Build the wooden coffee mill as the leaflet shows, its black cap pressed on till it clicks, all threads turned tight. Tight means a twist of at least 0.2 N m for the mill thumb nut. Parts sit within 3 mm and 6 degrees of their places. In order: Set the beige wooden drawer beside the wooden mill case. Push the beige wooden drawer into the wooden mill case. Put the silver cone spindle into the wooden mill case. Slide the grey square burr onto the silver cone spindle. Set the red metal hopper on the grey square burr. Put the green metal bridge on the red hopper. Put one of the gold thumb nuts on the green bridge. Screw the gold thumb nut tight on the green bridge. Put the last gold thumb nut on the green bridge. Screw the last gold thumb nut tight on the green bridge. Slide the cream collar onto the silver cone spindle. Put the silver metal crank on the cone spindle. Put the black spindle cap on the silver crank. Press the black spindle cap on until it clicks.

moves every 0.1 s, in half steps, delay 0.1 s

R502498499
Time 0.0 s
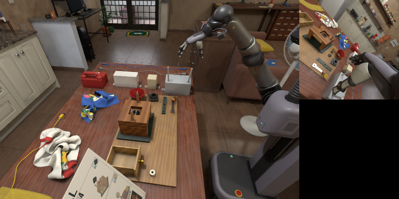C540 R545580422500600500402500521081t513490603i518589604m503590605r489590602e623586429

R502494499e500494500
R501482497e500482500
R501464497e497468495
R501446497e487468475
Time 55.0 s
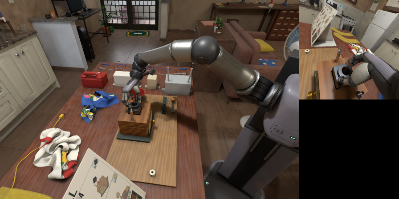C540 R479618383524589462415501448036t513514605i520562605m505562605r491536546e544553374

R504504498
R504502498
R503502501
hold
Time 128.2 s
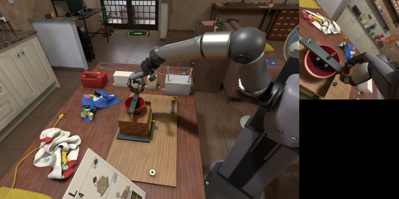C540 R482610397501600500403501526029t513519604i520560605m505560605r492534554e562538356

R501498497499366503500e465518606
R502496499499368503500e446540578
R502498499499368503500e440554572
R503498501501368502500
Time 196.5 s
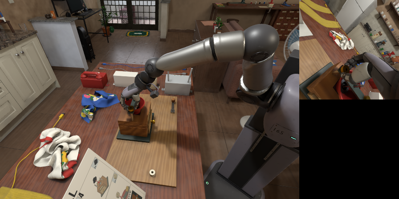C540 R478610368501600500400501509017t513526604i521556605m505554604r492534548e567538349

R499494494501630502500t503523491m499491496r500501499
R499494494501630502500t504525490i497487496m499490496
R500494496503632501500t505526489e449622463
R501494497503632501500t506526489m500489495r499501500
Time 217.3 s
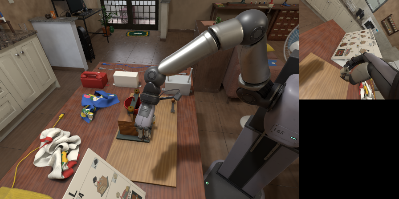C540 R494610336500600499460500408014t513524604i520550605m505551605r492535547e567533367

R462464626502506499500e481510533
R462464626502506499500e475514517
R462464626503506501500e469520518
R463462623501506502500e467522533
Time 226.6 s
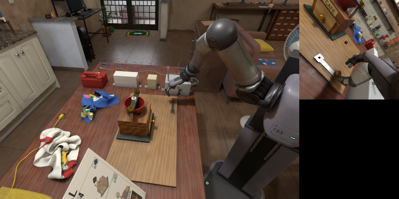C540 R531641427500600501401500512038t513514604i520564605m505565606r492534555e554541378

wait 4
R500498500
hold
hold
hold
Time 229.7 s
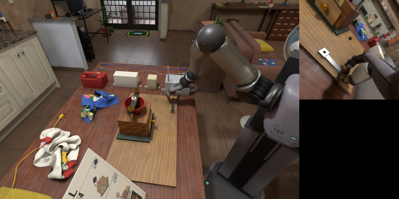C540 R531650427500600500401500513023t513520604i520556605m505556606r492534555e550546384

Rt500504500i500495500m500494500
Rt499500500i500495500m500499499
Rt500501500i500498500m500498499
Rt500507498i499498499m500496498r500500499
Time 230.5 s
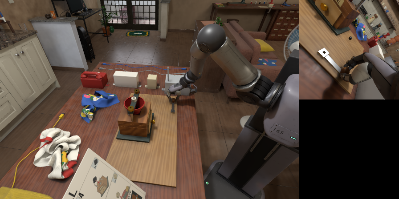C540 R531650427500600500401500513015t513523605i520551605m505551605r492534554e550546384

R501418497r500500498
R501394497r500500498
R498380496t500512496i499495498m500493497r500500498
R492378493500504500500t501513496i499494498r500500498
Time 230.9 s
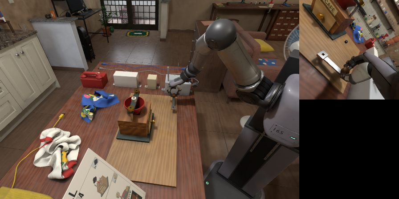C540 R531640427500600500401500513015t513524605i520551605m505551606r492534551e556540376

R473390478500512500500t501515496i499493498m500492497r500501498
R452406460500522500500r500501498
R432420443500530500500e518522383
R420428433500536500500i498494498r500501499e510540382
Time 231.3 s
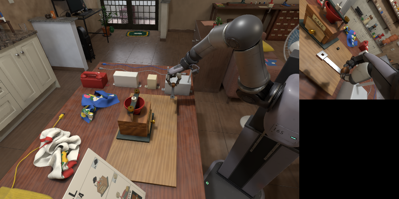C540 R528620425500600500401500517015t513524604i520550605m506551606r492534549e564536361

R416434429500540500500e505552389
R414436430498540501500e503560402
R414436430499540503500e497566416
R414436430499540503500e491568430
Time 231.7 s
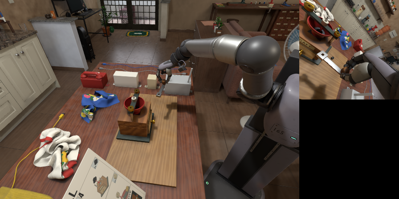C540 R514608414501600500407500538015t513524605i520551605m506551606r492535547e566544341

R417436431499540503500e486564447
R424442436499536503500e481558463
R444466453499528503500
R467492472498518501500
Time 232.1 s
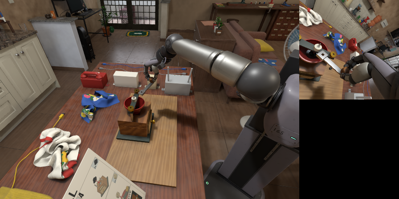C540 R497596400500600500420500560015t513524605i520551605m506551606r492536547e563555330

R487506489
R498504496
hold
hold
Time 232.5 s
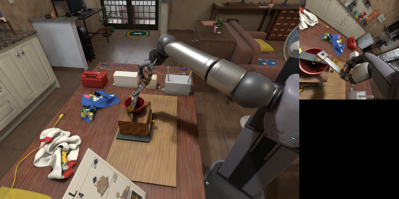C540 R493595397500600500425500566015t513524605i520551605m506551606r492536547e562559328

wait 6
R504496500
hold
hold
hold
R502498499498500505500
R503500501497502508500
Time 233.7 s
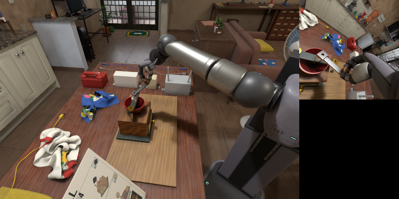C540 R493595397500600500425500566015t513524605i520551605m506551606r492536547e562559328

R503500501496502509500
R504500503496502509500
R503500501496500509500
R504500500496502509500
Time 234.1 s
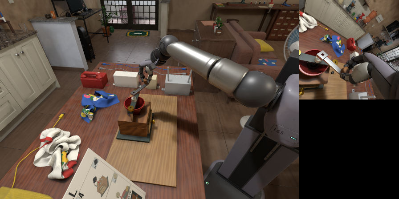C540 R493595397496600498426498567015t513524605i520551605m506551606r492536547e563558328

R504502500496502509500
R504504500496502509500
R503512501
R503516501
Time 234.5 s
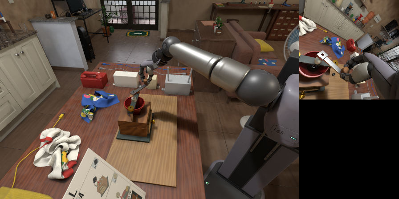C540 R493596397490599495427496568015t513524605i520551605m506551606r492536547e564557328

R503514501
hold
hold
hold
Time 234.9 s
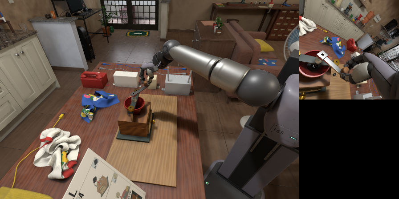C540 R493599397489599495427495568015t513524605i520551605m506551606r492536547e564557328

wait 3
R501502497499498503500
R501506497500496504500
R499510498499494503500
R498508501499490503500
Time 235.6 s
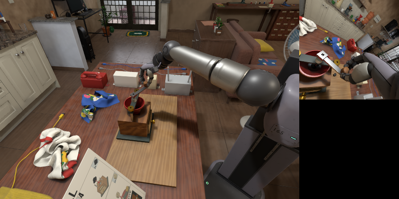C540 R493600397488599494426495567015t513524605i520551605m506551606r492536547e564557328

R493506508498480501500e489486522
R488502511500472500500t502515495i500495498m499491496r500501499e485476532
R482500514500466500500e482470543
R480498513500464500500e482468548
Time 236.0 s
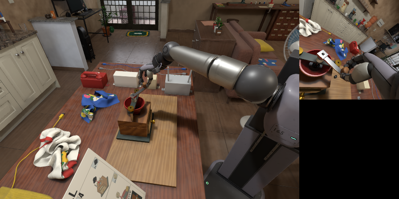C540 R491601398488599493420494559015t513524605i520551605m506551606r492536547e562555331

R479498511501462502500
R478498509501462502500
R478498509499462503500
R479498507498462501500
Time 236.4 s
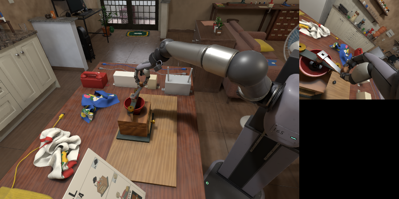C540 R487601400490599491408494540014t514524604i521551605m505551606r492536546e559549340

R478498505500462500500
R477498503500462500500e477492550
R476498501500462500500
R476498501498464501500
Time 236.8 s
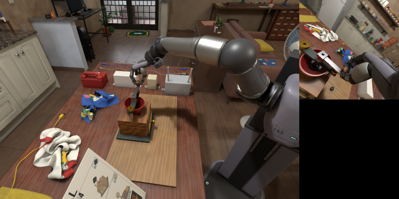C540 R483601402492599488402494517014t514524604i521551605m505551606r492536546e556546349

R479498499500468500500
R484498499500474500500
R490498498501484502500
hold
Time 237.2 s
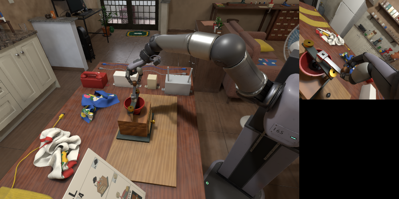C540 R479601402495599487400495497014t514524604i521551605m505551606r492536546e553545357

R506500499500504500500
R512500498500514500500
R519502497500522500500
R521502496500526500500
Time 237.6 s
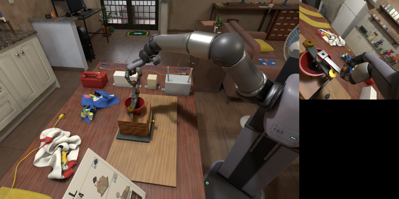C540 R479602402495599487400494497014t514524604i521551605m505551606r492536546e553545357

R520502499500524500500
R515502499500520500500
R510500497e501508481
R506498499500506500500
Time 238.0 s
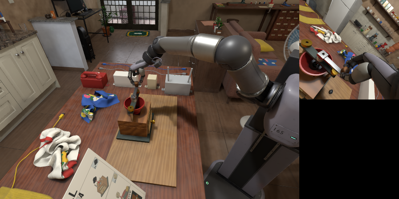C540 R482602402493599488401494511014t514524604i521551605m505551606r492536546e555545352

hold
hold
hold
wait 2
Rt500507498i499497499m499496498
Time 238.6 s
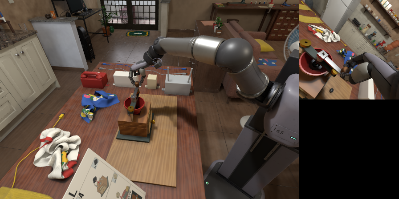C540 R482603402493599488401494514014t514524604i521551605m505551606r492536546e555546350

R502498499t500499500i500499500m500499500
Rt500499500i500502500m500502500
Rt500498500i500503500m501503500
Rt500497500i500504500m500504500
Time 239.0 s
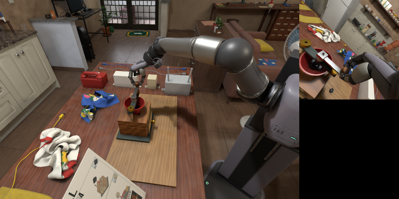C540 R482603402493599488401494514018t514522605i521552605m505552606r492536546e555546351

Rt500493500i500508500m500510500r500499502
Rt499494500i500509500m500510500r500499504
Ri499507500r500499504
Ri499504500r500499505
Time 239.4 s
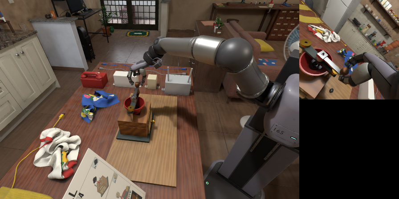C540 R482603402493599488401494514033t513516605i521561605m505562606r492535549e555546351

Rr500499504
Rr500499504
hold
R502486499
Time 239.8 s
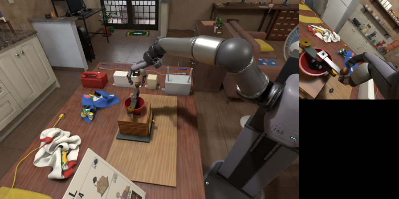C540 R482603402493599488401494514036t513515605i520563605m506564606r492534554e555546351

R502464499
R503454505502492499500
R503466514504480498500
R504486525506468499500
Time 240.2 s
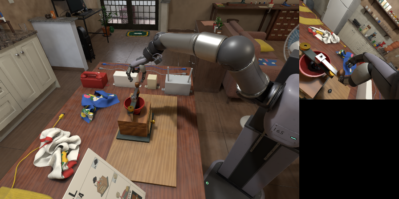C540 R482597402493599488401495511036t513515605i520563605m506564606r492534555e556545351

R503502532508462498500
R502512535510458497500e480500558
R504514534510456497500e479504559
R503530532510460497500e477510555
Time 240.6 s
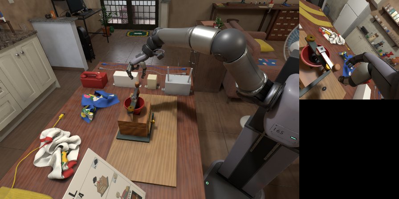C540 R482598408497600492401496488036t513515605i520563605m506564606r492534555e554543360

R503552528508466498500e477514550
R503584523506472499500e471522544
R502608517504478500500e469528541
R503624514504482500500e465536541
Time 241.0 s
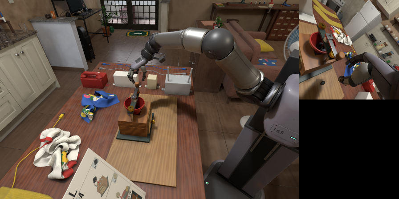C540 R483608413500600496405498468036t513515605i520563605m506564606r492534555e550545369

R504630512504484500500e463542542
R504630512504484500500e464548544
R504628512503484501500e466552547
R503614510503488501500e470552543
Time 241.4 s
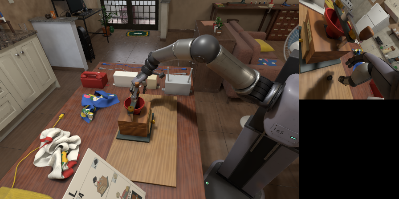C540 R483631416500600499409500458036t513515605i520563605m506564606r492534555e544552376

R503590505503492501500
R504560503
hold
R504510498
